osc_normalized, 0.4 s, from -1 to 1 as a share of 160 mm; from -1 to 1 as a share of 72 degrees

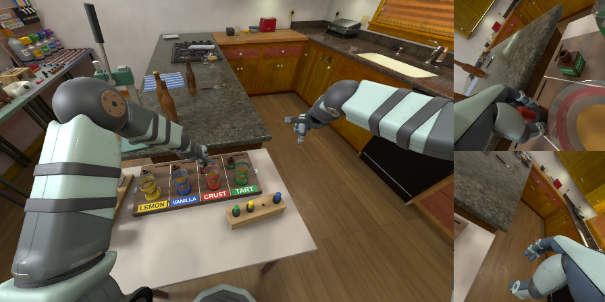R 637 -131 251, 0 0 -100, 100 1 0, 46, tips 12 10 104, 20 68 106, 6 68 106, -9 34 55. L 576 225 85, -1 0 -100, -100 -6 1, 22, tips 15 -21 104, 20 -56 106, 5 -56 105, -8 -35 48. Base. Camera 135 18 641, 68 16 -71, 22 -98 0

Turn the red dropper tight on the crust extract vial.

[0.001, 0.005, 0.000, 0.000, 0.000, 0.000, -0.14, 0.000, 0.000, 0.000, 0.000, 0.000, 0.000, 0.000, 0.000, 0.000, 0.000, 0.000, 0.000, -0.001, 0.002, 0.002, -0.003, -0.001, -0.509, 0.84, -0.011, -0.014, -0.008, 0.001, 0.010, -0.003, 0.000, 0.000, 0.000, -0.007, -0.013, -0.011, 0.000, 0.000, 0.000]
